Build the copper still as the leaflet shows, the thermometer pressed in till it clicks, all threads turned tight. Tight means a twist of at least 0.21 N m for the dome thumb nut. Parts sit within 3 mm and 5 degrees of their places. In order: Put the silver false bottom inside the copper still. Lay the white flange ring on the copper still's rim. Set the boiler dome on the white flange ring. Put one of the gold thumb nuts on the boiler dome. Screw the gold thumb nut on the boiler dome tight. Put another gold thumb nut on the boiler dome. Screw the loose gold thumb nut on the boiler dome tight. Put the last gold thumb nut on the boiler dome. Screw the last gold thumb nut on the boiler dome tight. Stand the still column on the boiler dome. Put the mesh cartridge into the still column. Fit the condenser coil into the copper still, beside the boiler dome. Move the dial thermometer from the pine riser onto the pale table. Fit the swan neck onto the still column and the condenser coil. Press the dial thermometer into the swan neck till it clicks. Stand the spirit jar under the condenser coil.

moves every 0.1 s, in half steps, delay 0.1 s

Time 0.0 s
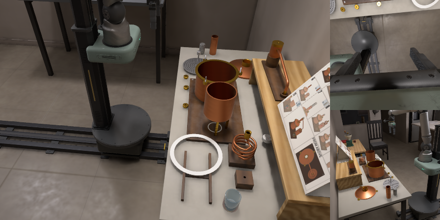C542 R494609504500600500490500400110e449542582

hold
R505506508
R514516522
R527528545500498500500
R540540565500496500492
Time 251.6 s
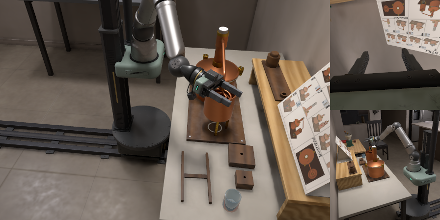C542 R556640418572514432567511573073e495585533

R427538464516530495500
R443530475512522497500
R460522486509516499500
R478512493504508499500
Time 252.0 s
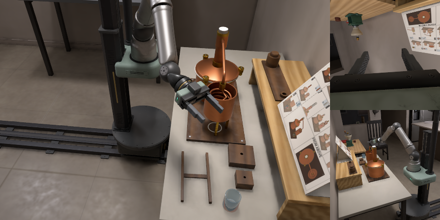C542 R542648412558519421580501559073e495585532

R493504497
hold
hold
R504516495
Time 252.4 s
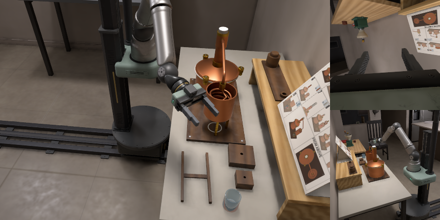C542 R539649411555521419582500557073e495585531

R508536487
R515562479
R519580474
R521600467
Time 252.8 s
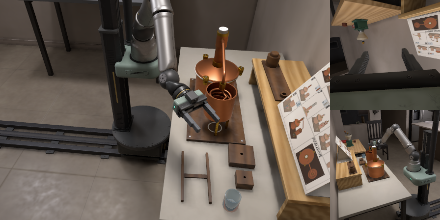C542 R541657408555521419582500557073e497590527

R525608465
R526612464
R528610463
R527604461
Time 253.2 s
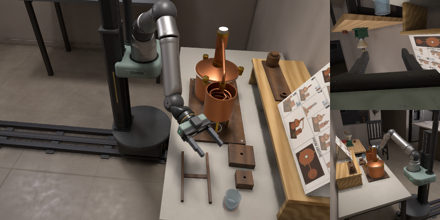C542 R546680400555521419582500557073e503607515

R528592458
R528572458
R525554462
R521534470
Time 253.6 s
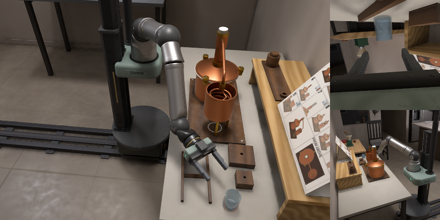C542 R552700391555521419582500557073e507628506

R513520480
R507508488
hold
R500498500
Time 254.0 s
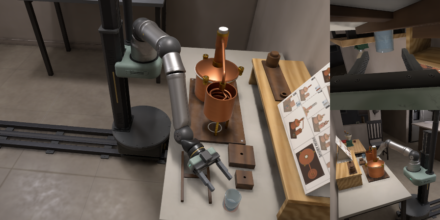C542 R555706386555521419582500557073e507638503

hold
R502500499
R508500487500502500500
R518502476
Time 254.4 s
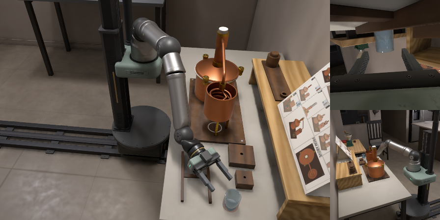C542 R555705386555521419582500557073e508638503

R526508466
R528510458
R526510459
R521508467
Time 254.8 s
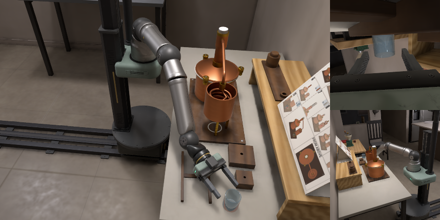C542 R561707379555521419583500556073e508648502

R515506476
R509504485
R505500492
R501500497
